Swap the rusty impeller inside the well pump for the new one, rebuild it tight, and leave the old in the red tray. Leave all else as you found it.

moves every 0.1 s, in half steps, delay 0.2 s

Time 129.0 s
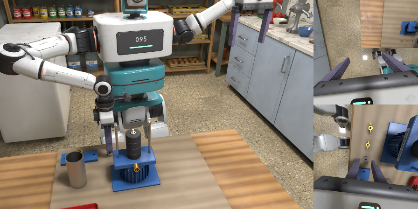C530 R458666458500600500522500402042e387573453 L589571497500600500407500464128e600535564

R501534498
R500516500
R500504500
hold
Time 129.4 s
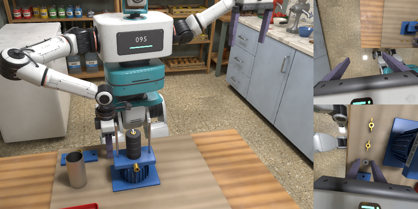C530 R458676458500600500522500402042e389577452 L589571497500600500407500464128e600535564

R500500500499500502460
R499500502499500502460
R500500500500500500460
hold
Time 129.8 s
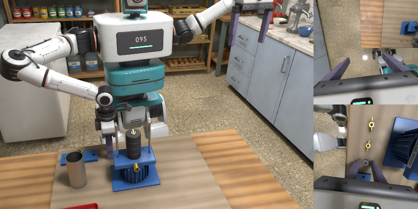C530 R458676458500600500522500402042e390578451 L589571497500600500407500464128e600535564

R500500500500500500474
hold
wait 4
R500486500
R501468498
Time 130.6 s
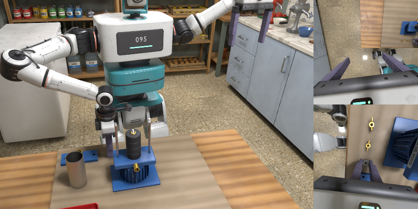C530 R458676458500600500522500402024e390578451 L589571497500600500407500464128e600535564

R508438493
R514414485
R526406475
R533406465e521452497
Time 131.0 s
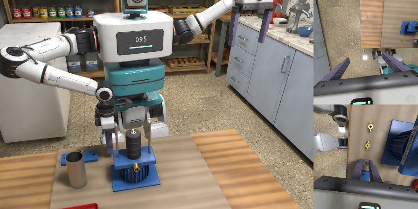C530 R458669458500600500522500402024e388574452 L589571497500600500407500464128e600535564

R537408463e524452497
R537408463e526456497
R537408463e528460498
R538408461e532462498
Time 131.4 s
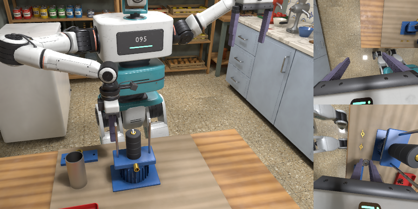C530 R465648451500600500522500402024e392564452 L589571497500600500407500464128e600535564

R538408461e534462499
R538408461e536462500
R540412460e543466499
R542426456e550472498
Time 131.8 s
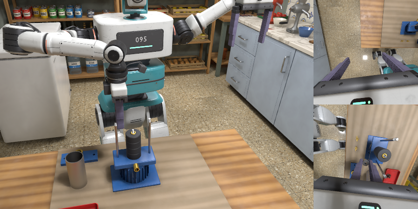C530 R473628442500600500522500402024e399556452 L589571497500600500407500464128e600535564

R542478456e548492493
R538528461e539512489
R522548475
R507542490
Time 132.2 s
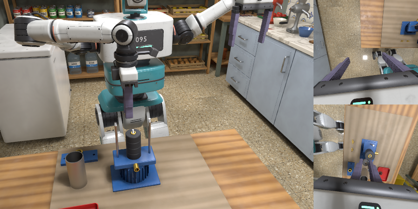C530 R482614433500600500522500402024e409551451 L589571497500600500407500464128e600535564

R500524500
hold
R500502500
hold
